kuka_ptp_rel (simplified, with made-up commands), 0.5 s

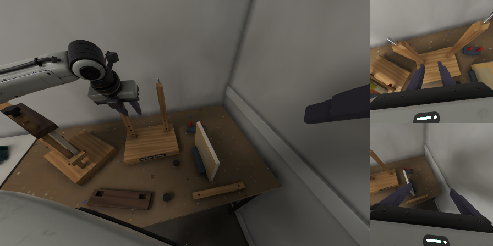R joints 15 137 49 136 -50 70 -111, 314 -179 1242, 64 0 -76, 0 -100 0, 128. L joints 93 71 -82 124 73 -91 76, 464 337 1021, 40 15 -90, 40 -92 3, 44. Torso joints 376. Base. Head 16 45. Camera 148 23 1348, 68 19 -71, 28 -96 0

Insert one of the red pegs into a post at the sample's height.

R: PTP_REL {A1 0.02, A2 0.01, A3 0.01, A4 0.09, A5 -0.01, A6 -0.06, A7 0.07}
L: PTP_REL {A1 3.85, A2 -24.25, A3 3.70, A4 -29.32, A5 21.20, A6 -4.69, A7 -14.77}
